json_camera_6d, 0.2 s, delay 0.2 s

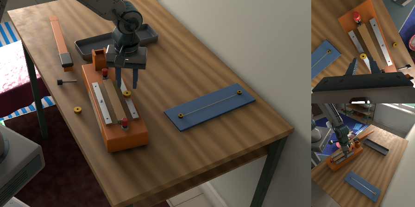R -85 -60 1223, -4 74 68, -100 -7 2, 35. Base. Camera 909, 4 -74 -68
{"arm": {"position": [-0.085, -0.060, 1.223], "rotation": [-0.060, 0.673, -0.738, -0.997, -0.069, 0.018], "gripper": 0.035}, "base": [0.000, 0.000, 0.000]}

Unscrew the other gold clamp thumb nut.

{"arm": {"position": [-0.086, -0.058, 1.224], "rotation": [-0.060, 0.673, -0.738, -0.997, -0.068, 0.019], "gripper": 0.035}, "base": [0.000, 0.000, 0.000]}
